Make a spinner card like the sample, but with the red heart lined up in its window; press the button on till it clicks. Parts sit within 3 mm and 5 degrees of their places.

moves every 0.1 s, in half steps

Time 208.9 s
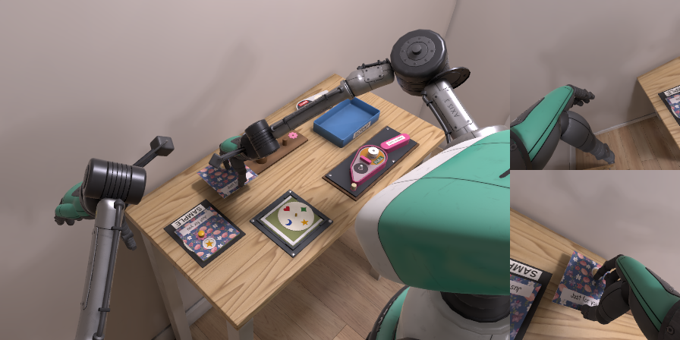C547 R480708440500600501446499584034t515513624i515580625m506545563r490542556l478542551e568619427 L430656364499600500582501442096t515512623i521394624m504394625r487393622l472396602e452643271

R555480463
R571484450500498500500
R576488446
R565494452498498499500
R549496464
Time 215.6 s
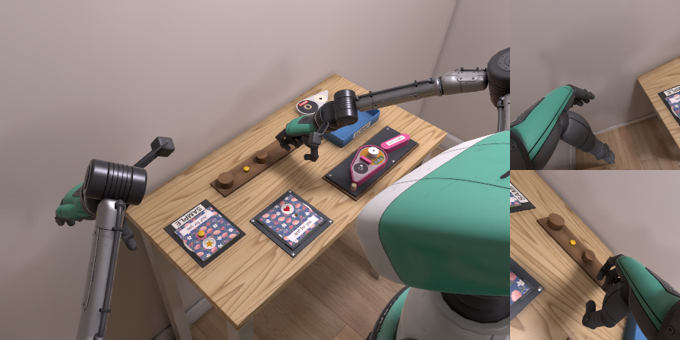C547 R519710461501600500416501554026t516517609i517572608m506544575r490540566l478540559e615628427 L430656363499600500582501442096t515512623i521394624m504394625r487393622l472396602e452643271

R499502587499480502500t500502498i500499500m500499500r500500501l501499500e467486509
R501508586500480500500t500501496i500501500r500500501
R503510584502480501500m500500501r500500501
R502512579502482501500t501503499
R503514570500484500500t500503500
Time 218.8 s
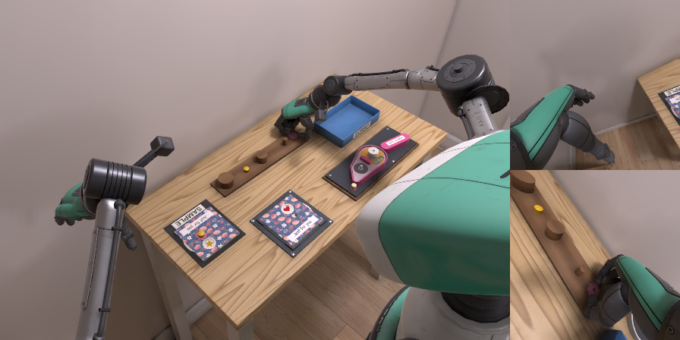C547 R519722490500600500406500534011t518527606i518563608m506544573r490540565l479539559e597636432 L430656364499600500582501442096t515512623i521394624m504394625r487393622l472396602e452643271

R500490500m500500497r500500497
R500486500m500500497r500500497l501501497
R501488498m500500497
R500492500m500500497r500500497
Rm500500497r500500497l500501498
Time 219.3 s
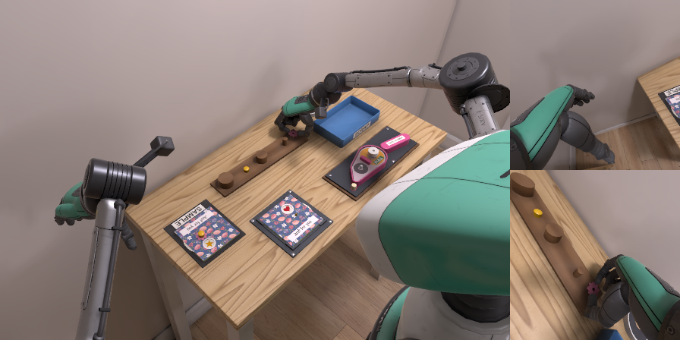C547 R519720490500600500406500534010t518528607i518564608m506544569r490540561l479540555e597634432 L430656364499600500582501442096t515512623i521394624m504394625r487393622l472396602e452643271

hold
Rm500500497r500501498
R501496498
R501486496
R500476493
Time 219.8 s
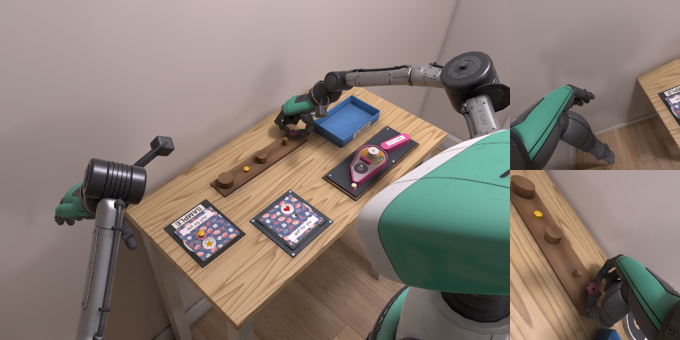C547 R519718489500600500406500534010t518528607i518564608m506544565r491541558l479541553e598634432 L430656364499600500582501442096t515512623i521394624m504394625r487393622l472396602e452643271

R500470483500498500500m500501499r499501499l500501499
R499470470500496500500
R498478467500496500500
R500486468500496500500e517484497
R499488456500492500500e522482493 Le500496500
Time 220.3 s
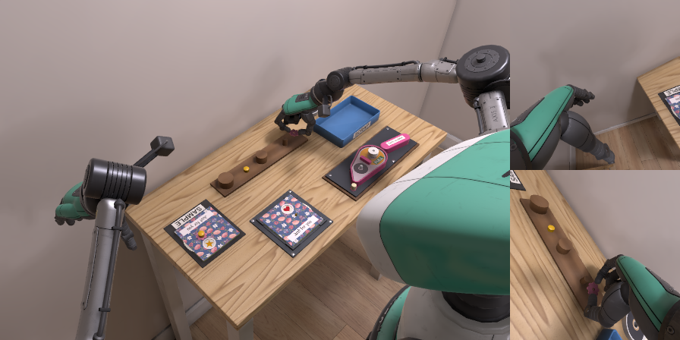C547 R519712482500600500405500531011t518528607i518564608m506545564r490541557l478542552e603629431 L430656364499600500582501442096t515512623i521394624m504394625r487393622l472396602e452643271

R498486436500490500500
R499490414498486499500
R496486400500484500500
R498492394500484500500
R496496393500484500500
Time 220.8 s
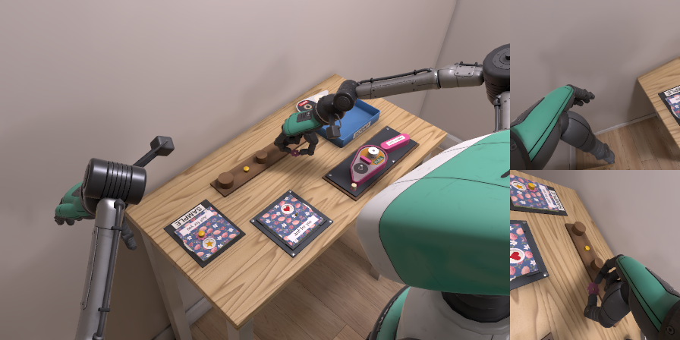C547 R518710457500600501402499518011t518528607i518564608m506545564r490541557l478542552e613626428 L430656363499600500582501442096t515512623i521394624m504394625r487393622l472396602e452643271

R496502393498484499500
R498508394498484499500e512492494
R498516394498484499500
R498520397500484500500
R499524407500486500500
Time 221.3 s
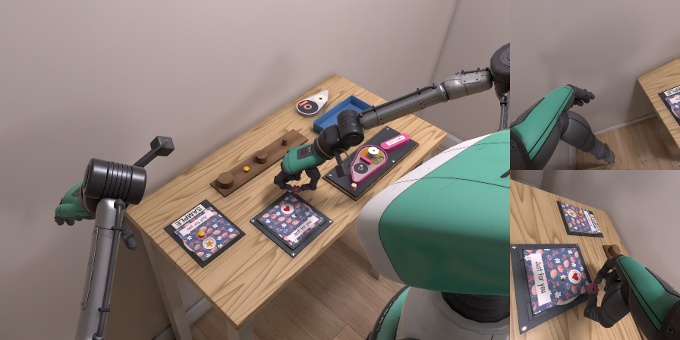C547 R518713429500600501400500504011t518528607i518564608m506545564r490541557l478542552e616624426 L430656363499600500582501442096t515512623i521394624m504394625r487393622l472396602e452643271

R498526421499488502500
R498522443497490501500
R498516464
R499506484500498500500
hold
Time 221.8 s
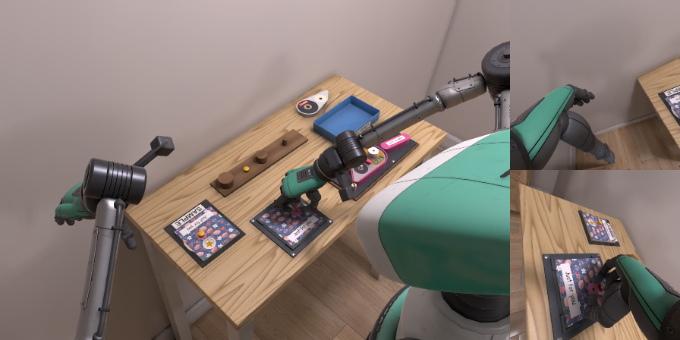C547 R517717418500600500400500498011t518528607i518564608m506545564r490541557l478542552e613625427 L430656364499600500582501442096t515512623i521394624m504394625r487393622l472396602e452643271

R501500498
hold
hold
R500502500
R500506500
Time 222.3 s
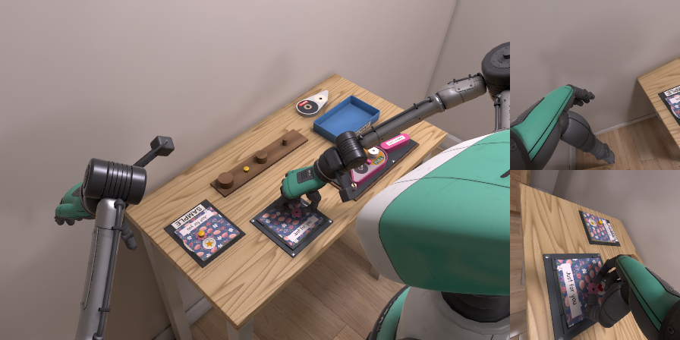C547 R518718417500600500400500498011t518528607i518564608m506545564r490541557l478542552e613625428 L430656364499600500582501442096t515512623i521394624m504394625r487393622l472396602e452643271

R502510501
R502510501
R500510500
R500508500
R500506500
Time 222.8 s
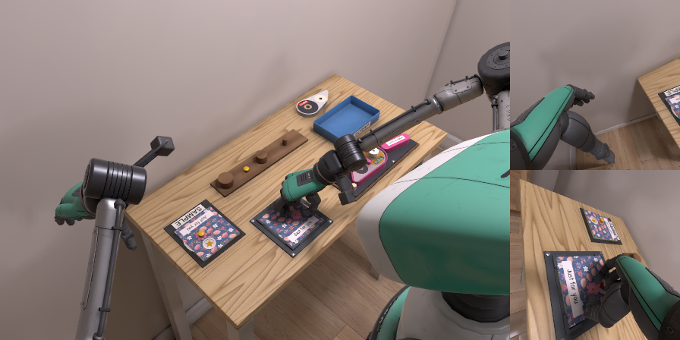C547 R518721418500600500400500498010t518529607i518564608m506545564r490541557l478542552e612626428 L430656364499600500582501442096t515512623i521394624m504394625r487393622l472396602e452643271

hold
hold
hold
R500500500500498500500
R500500500500496500500
R500498500500494500500
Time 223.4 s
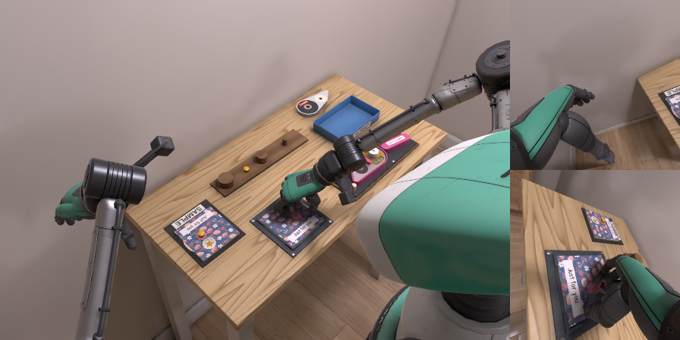C547 R518721418500600500400500496010t518529606i518563608m506545564r490541557l478542552e611625428 L430656364499600500582501442096t515512623i521394624m504394625r487393622l472396602e452643271

R500498500500494500500
R500498500500494500500
R501500498500494500500
R501500498500494500500
R499500497500494500500
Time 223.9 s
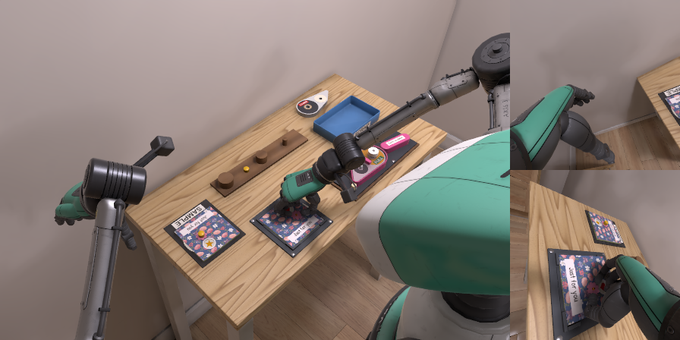C547 R517721418500600500400500490010t518529606i518563608m506545564r490541557l478542552e608622428 L430656364499600500582501442096t515512623i521394624m504394625r487393622l472396602e452643271

R499500497500494500500
R500500500500494500500
R500500500500494500500
R500498500500494500500t499501499m500500501r500501500e500498500
R500498500500494500500t498500499m500499502r500501501l500499501e509512501
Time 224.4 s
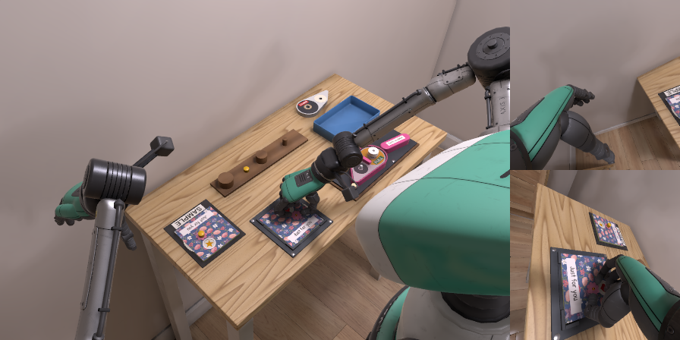C547 R517721418500600500401500485010t518529607i518563608m506545564r490542557l478542552e605619428 L430656363499600500582501442096t515512623i521394624m504394625r487393622l472396602e452643271

R500500500500494500500m500499503r500500502l500499502e511516502
R501500498500494500500
R501500498500494500500m500500502
R501500498500494500500
R503500499500494500500
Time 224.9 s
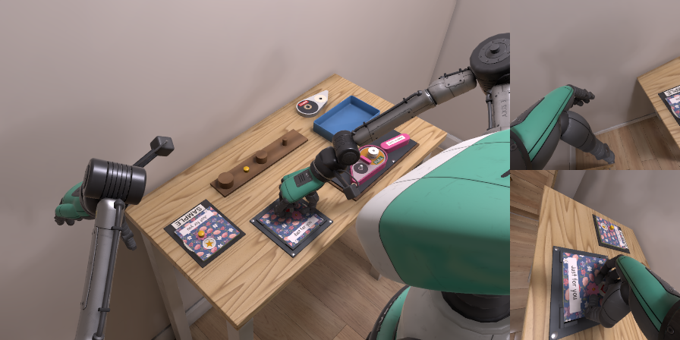C547 R517721418500600500402500479010t516528606i518563608m506544568r490542559l478541554e608622429 L430656364499600500582501442096t515512623i521394624m504394625r487393622l472396602e452643271

R502500501500494500500
R500500500500494500500
R501498498500494500500
R501498498500494500500t501501500i500497499r500500501l501500501
hold
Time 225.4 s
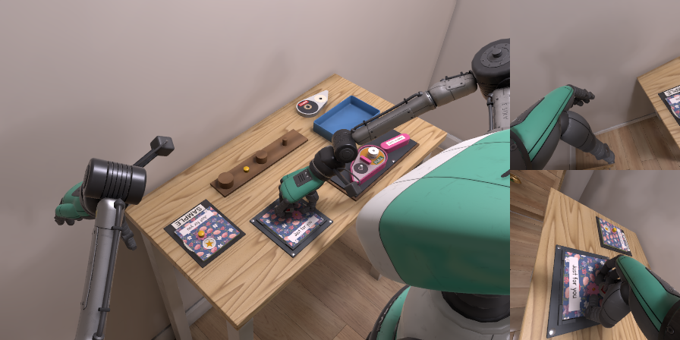C547 R517721418500600500404500474010t516528606i518563608m506544568r490542560l478541554e609625429 L430656364499600500582501442096t515512623i521394624m504394625r487393622l472396602e452643271

hold
hold
Ri500498499
Rt499500500i500499500
Rt500499500i500501500
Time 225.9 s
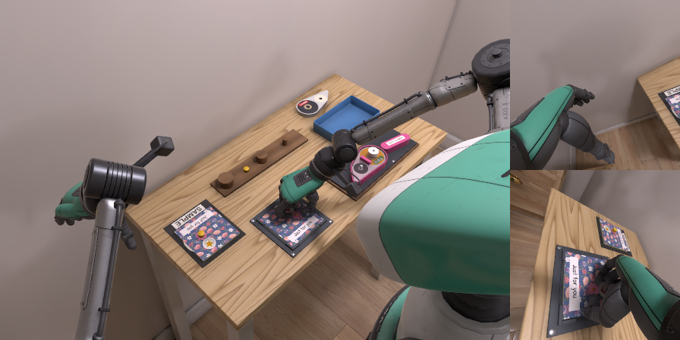C547 R517721418500600500404500474010t517528607i518563608m506544568r490542560l479541555e609625429 L430656364499600500582501442096t515512623i521394624m504394625r487393622l472396602e452642271

Rt500498500i500502500
Rt500497500i500503500
Rt499495500i499507500m500500502r500499501l500499501
Rt500497500m500500504r500500502l500500502
Rm500500505r500500502l500500502
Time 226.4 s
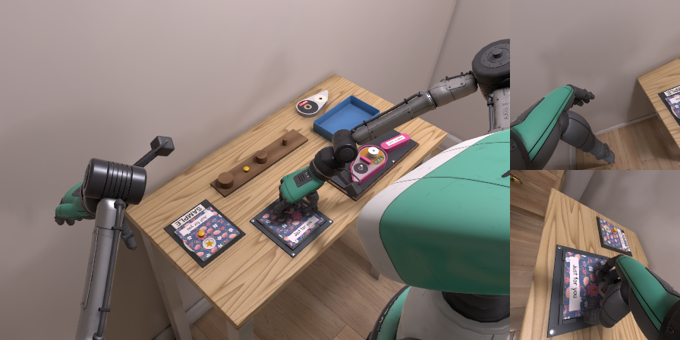C547 R517721417500600500404500474018t516523607i517570608m506544570r490541562l478540556e609625429 L430656364499600500582501442096t515512623i521394624m504394625r487393622l472396602e452643271

Rr500500502l500500502
Rm500500503r500500502l500500502
R500496500r500500502
R500488500r500500502l500500501
R500476500
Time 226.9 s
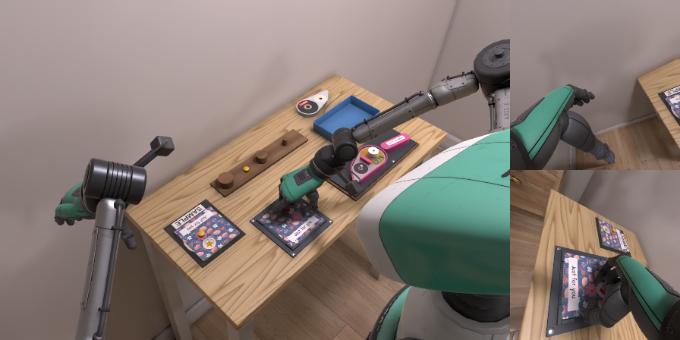C547 R517719418500600500404500474019t517523607i517571608m506544574r490541565l478540558e610625429 L430656364499600500582501442096t515512623i521394624m504394625r487393622l472396602e452643271

R500464500r500499501
R501462498r500499501l501499501
R501470498
R500482500
hold
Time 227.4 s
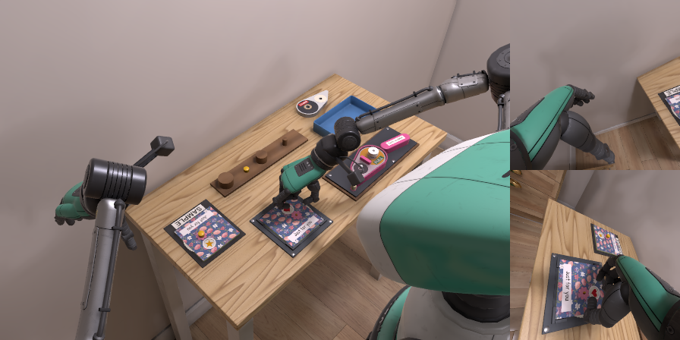C547 R517712418500600500404500474019t517523607i517571608m506544574r490540566l479539559e615626427 L430656364499600500582501442096t515512623i521394624m504394625r487393622l472396602e452642271

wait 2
Rt501500501i500501502
Rt501495508i498508510
Rt501482516i498521516
Rt500471515i499528513
Rt501471509i501522506
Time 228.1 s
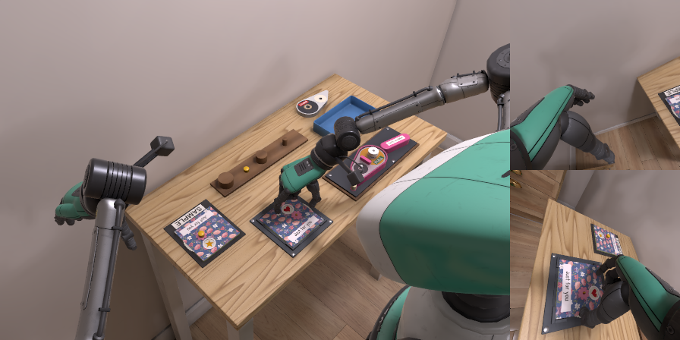C547 R517712418500600500404500474053t518502623i515596625m506544574r490540566l479539559e615625427 L430656364499600500582501442096t515512623i521394624m504394625r487393622l472396602e452642271

Rt499481502i501514500
Rt497491499
Rt497497499i500503499
hold
R497496505t500506501i500495501
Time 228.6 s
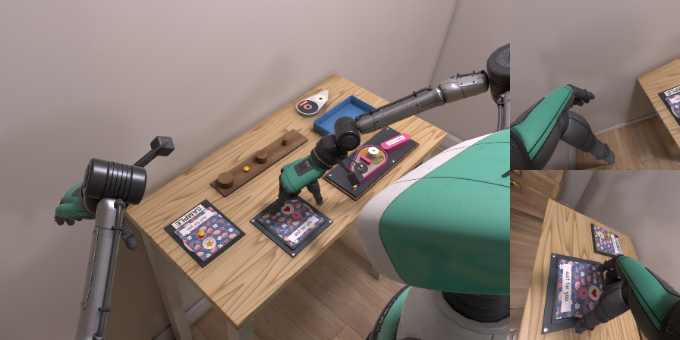C547 R517712418500600500404500473070t515488623i515602625m506544574r490540566l479539559e615625427 L430656364499600500582501442096t515512623i521394624m504394625r487393622l472396602e452642271

R491490513500502500500t500512501i500492501
R479484527500504500500t500516501i500489500
R465476544500506500500t500513500
R454472556500508500500t500512500
R450476562500510500500t500513500i500495499
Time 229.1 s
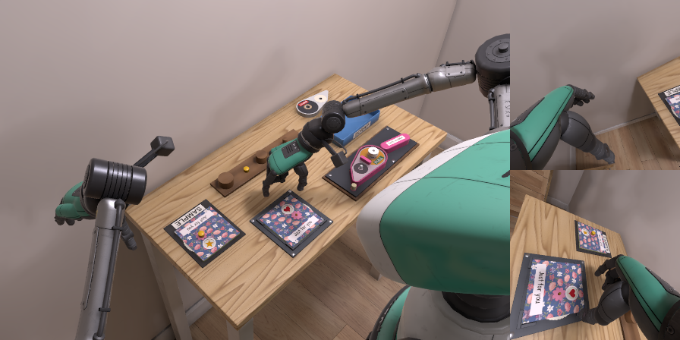C547 R508707428500600500402500479044t515508624i515590625m506544574r490540566l479539559e608622428 L430656364499600500582501442096t515512623i521394624m504394625r487393622l472396602e452642271

R454484556500508500500t500513500i500489500
R464492541500506500500t500511500i500487500
R474496531502504501500t500509500i500488500
R479498527502504501500t500508500i500488500
R473502535502506501500t500501500i500497500
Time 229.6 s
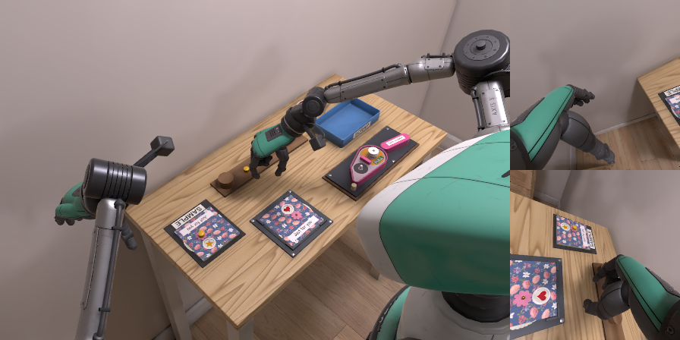C547 R500705439500600500401500484019t515523624i516572626m506544574r490540566l479539559e599621430 L430656364499600500582501442096t515512623i521394624m504394625r487393622l472396602e452642271

R460506550500508500500t500498500i500499500
R452512559500508500500t500499500i500499500
R451518561500508500500t500504499i500494499m500500499r500500499
R458518551502508501500t500502500i500498500m500499500r500500501
R471512536502506501500t500502500i500498500r500500501
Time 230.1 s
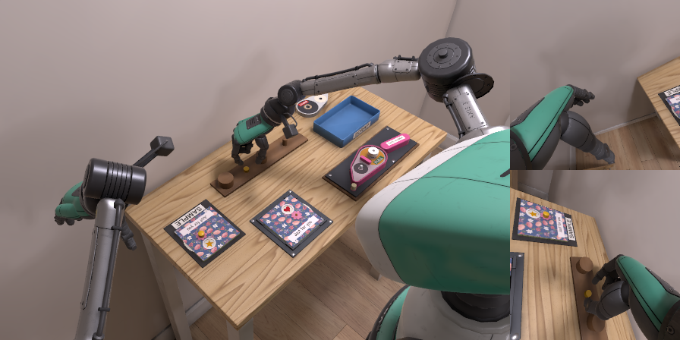C547 R488709453501600500400501490017t515524624i516569625m506543574r490540566l479539559e584626431 L430656364499600500582501442096t515512623i521394624m504394625r487393622l472396602e452643271

R485506521502504501500t500505499i500495499m500500499r500500498l500500499
Rt500501500i500499500m500501500r500500499l500500501
Rt500505499i500496499m500500499r500500499l500500499
Rt500498501i500502501m500500501r500500501l500500501
hold
R500506500i499502501
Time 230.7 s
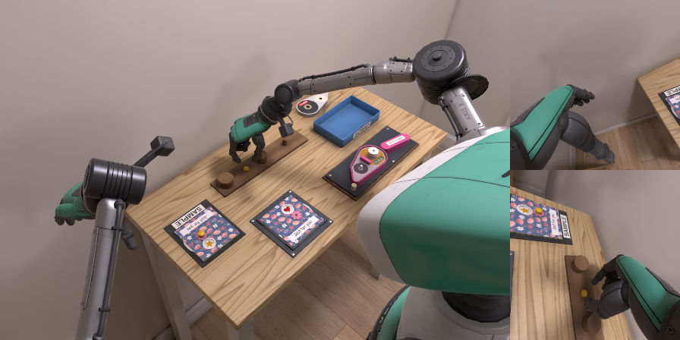C547 R487710455500600500400500492014t515526624i516568625m506543574r490540566l479539560e582627431 L430656364499600500582501442096t515512623i521394624m504394625r487393622l472396602e452642271

R500516500
R500522500
R499524502
R498524499
R498522499
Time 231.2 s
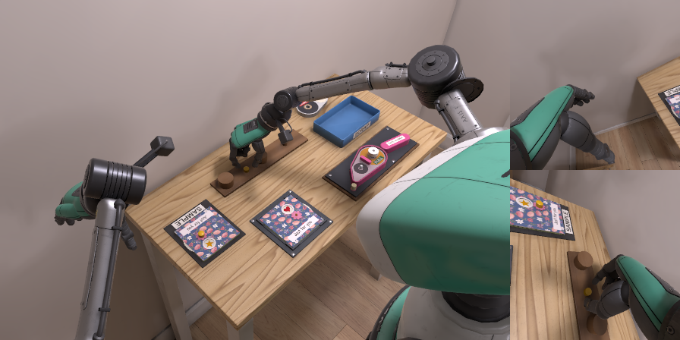C547 R486715455500600500400500492016t515525625i515569626m506543574r490540566l478539560e580630432 L430656364499600500582501442096t515512623i521394624m504394625r487393622l472396602e452643271

R500516500
hold
hold
Rt500504500i500495500
Rt500506500i501493500
